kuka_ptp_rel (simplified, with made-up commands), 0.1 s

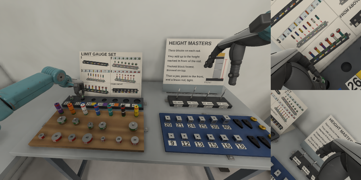R joints 96 55 -41 113 74 -111 46, 480 -291 303, 0 0 -100, 100 0 0, 96, tips 15 -12 123, 21 106 124, 4 106 125. L joints 87 35 -75 54 69 -54 15, 714 307 41, 0 0 -100, -100 10 0, 7, tips 15 -31 124, 16 -62 125, 6 -45 64. Torso joints 261. Base. Camera 174 -4 463, 81 -4 -59, -5 -100 0

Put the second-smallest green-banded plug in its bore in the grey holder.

L: PTP_REL {A1 -0.19, A2 -0.11, A3 0.00, A4 -0.17, A5 -0.06, A6 0.22, A7 -0.03}
L: GRIP(0.0)
